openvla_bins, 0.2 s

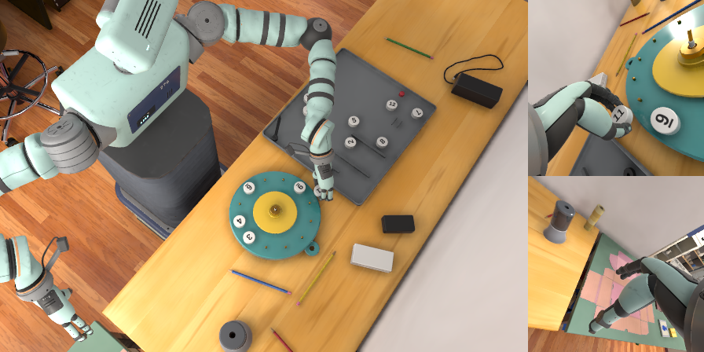R -392 287 892, 0 39 92, 54 78 -33, 81, tips 13 -10 103, 18 89 104, 3 90 105. L 161 40 1218, -1 39 92, -38 -85 35, 27, tips 13 -20 104, 20 -60 105, 6 -60 105. Base. Camera 1198, 1 -39 -92

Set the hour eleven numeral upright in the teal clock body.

128 128 128 128 128 128 255 128 128 128 128 128 128 128 128 128 117 162 113 128 117 104 39 128 128 128 128 128 128 128 128 128 128 128 128
